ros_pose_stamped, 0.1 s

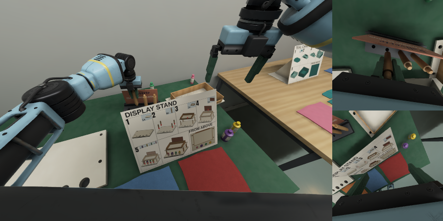R 458 -177 1194, 0 0 -100, 0 -100 0, 110. L 668 202 935, 0 0 -100, 11 -99 0, 21. Base. Camera 162 2 1371, 67 1 -74, 2 -100 0
right_pose: {position: {x: 0.4579, y: -0.1770, z: 1.1937}, orientation: {x: -1.000, y: 0.000, z: 0.000, w: 0.000}}
right_gripper: {position: 0.1100}
left_pose: {position: {x: 0.6684, y: 0.2023, z: 0.9351}, orientation: {x: 0.998, y: 0.057, z: 0.002, w: 0.002}}
left_gripper: {position: 0.0211}
base: {forward: 0.0000, left: 0.0000, turn_left: 0.000}

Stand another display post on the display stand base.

right_pose: {position: {x: 0.4576, y: -0.1771, z: 1.1937}, orientation: {x: -1.000, y: 0.000, z: 0.000, w: 0.000}}
left_pose: {position: {x: 0.6633, y: 0.2071, z: 0.9361}, orientation: {x: 0.998, y: 0.062, z: 0.002, w: 0.002}}
left_gripper: {position: 0.0000}
base: {forward: -0.0001, left: -0.0001, turn_left: 0.000}
